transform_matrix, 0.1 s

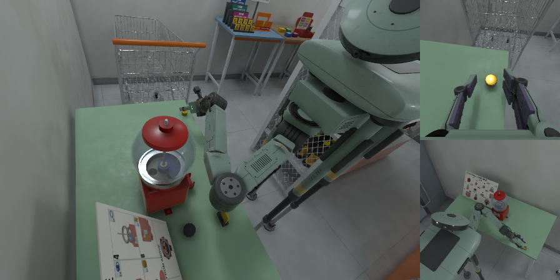R 485 -404 866, 14 -74 -66, -98 -18 0, 53. Base. Camera 813 292 1462, -42 -56 -72, -89 40 21
matrix: 0.116 -0.984 0.136 0.485 -0.650 -0.179 -0.739 -0.404 0.751 -0.002 -0.660 0.866; gripper: 0.053
base: 0.000 0.000 0.000

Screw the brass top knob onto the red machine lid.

matrix: 0.109 -0.985 0.132 0.486 -0.643 -0.171 -0.746 -0.415 0.758 -0.003 -0.652 0.845; gripper: 0.049
